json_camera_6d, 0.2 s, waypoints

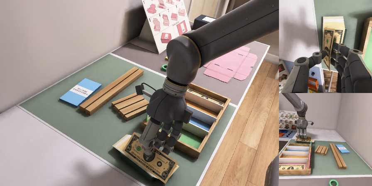R 33 151 674, -29 88 37, 58 -15 80, 10, tips 0 -10 174, 30 25 180, 0 22 179, -30 25 180. Camera 602, 10 -79 -60
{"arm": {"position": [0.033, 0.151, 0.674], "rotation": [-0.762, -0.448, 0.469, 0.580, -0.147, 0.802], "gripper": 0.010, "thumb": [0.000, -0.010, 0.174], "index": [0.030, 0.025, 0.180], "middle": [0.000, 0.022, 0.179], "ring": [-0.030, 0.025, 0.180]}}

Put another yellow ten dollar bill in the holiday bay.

{"arm": {"position": [0.033, 0.151, 0.674], "rotation": [-0.762, -0.448, 0.469, 0.579, -0.147, 0.802], "gripper": 0.000, "thumb": [0.000, -0.009, 0.174], "index": [0.030, 0.015, 0.179], "middle": [0.000, 0.011, 0.177], "ring": [-0.030, 0.014, 0.178]}}
